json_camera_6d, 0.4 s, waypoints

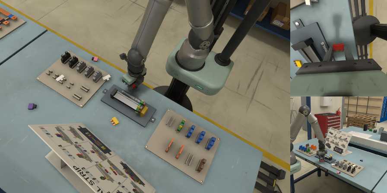R -59 -49 976, -12 50 86, 69 -58 43, 34. Base. Camera 840, 12 -50 -86
{"arm": {"position": [-0.059, -0.049, 0.976], "rotation": [-0.718, -0.640, 0.273, 0.686, -0.584, 0.434], "gripper": 0.034}, "base": [0.000, 0.000, 0.000]}

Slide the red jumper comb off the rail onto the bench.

{"arm": {"position": [-0.060, -0.044, 0.988], "rotation": [-0.694, -0.660, 0.288, 0.711, -0.561, 0.425], "gripper": 0.000}, "base": [0.000, 0.000, 0.000]}
